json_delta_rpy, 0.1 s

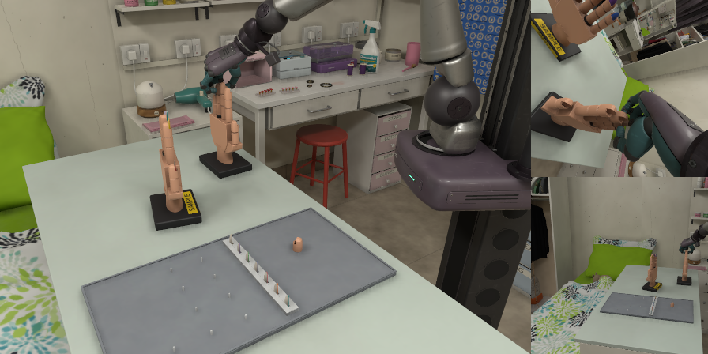R 589 -182 203, 16 -44 -88, 93 36 -1, 4, tips 14 34 105, 18 61 108, 7 45 63, -11 43 56, -22 42 51. Base. Camera 503 921 528, -3 -89 -46, -100 3 0

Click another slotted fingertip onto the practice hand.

{"arm": {"position": {"x": 0.4, "y": 0.1, "z": 1.2}, "grip": 0.00}}
